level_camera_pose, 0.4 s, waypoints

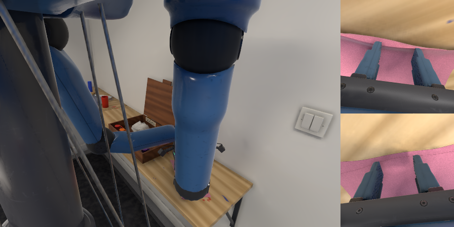R 168 597 691, 0 100 0, 16 0 -99, 52. L 68 597 673, 0 100 1, -17 0 99, 52. Base. Camera 627, 2 40 91, 100 -5 0
R542649423500600500516500401052 L517649418500600501483500599052 B500500500

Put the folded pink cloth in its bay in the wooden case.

R542654423500600500516500401052 L517654419500600500483500599052
